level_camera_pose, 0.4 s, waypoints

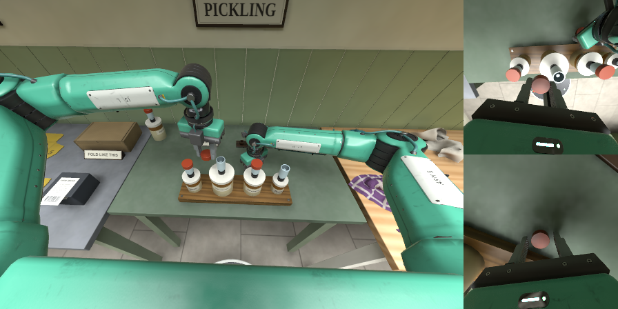R 92 574 420, 0 100 1, 82 -1 57, 53. L -79 355 322, 0 100 0, 96 0 -26, 36. Base. Camera 588, 0 75 67, 100 0 0
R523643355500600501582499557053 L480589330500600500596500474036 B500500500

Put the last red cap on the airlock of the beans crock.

R523644355500600501582499557030 L480589330500600500596500474030
